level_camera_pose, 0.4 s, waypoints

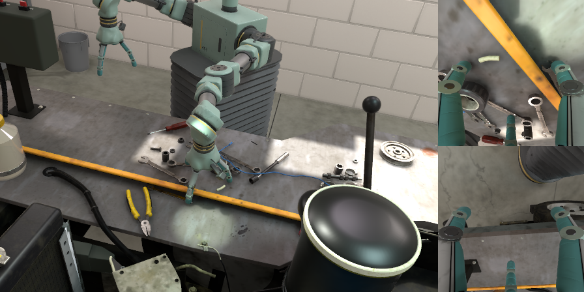R -348 676 1377, 0 100 0, 65 0 -76, 142, tips 0 -82 147, 71 41 147, -71 41 147. L 17 784 876, 2 98 19, -42 18 -89, 142, tips 0 82 147, 70 -41 146, -71 -41 146. Camera 796, 5 60 80, 100 -9 0
R413669594500600500565500424142t500500500i500500500m500500500 L504696469502598519458518411142t500500500i500500500m500500500

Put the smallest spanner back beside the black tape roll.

L504692469503598519458519411142t500500501
